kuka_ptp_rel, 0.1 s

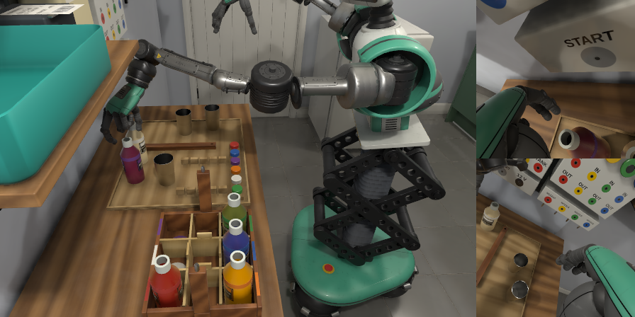R joints 126 25 -76 100 -99 100 -107, 484 -4 371, 0 0 -100, 100 0 0, 96, tips 15 -12 123, 21 106 124, 4 106 125, -13 107 122, -28 104 102. L joints 99 21 -74 39 42 -88 72, 734 311 171, -1 0 -100, -54 -84 1, 66, tips 15 -6 124, 24 -87 125, 6 -87 125, -10 -40 66, -21 -39 60. Torso joints 192. Base. Camera 299 1026 641, 14 -80 -58, -99 -17 0

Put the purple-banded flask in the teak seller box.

L: PTP_REL {A1 -0.94, A2 0.05, A3 0.01, A4 0.17, A5 -0.31, A6 0.65, A7 0.55}
L: GRIP(58.6)
L: SET_thumb({thumb_x 0.0, thumb_y 6.0, thumb_z 0.0})
L: SET_index({index_x 1.0, index_y -2.0, index_z 0.0})
L: SET_middle({middle_x 0.0, middle_y -1.9, middle_z 0.0})
L: SET_ring({ring_x -1.0, ring_y 0.0, ring_z 1.0})
L: SET_little({little_x 1.0, little_y 0.0, little_z 1.0})
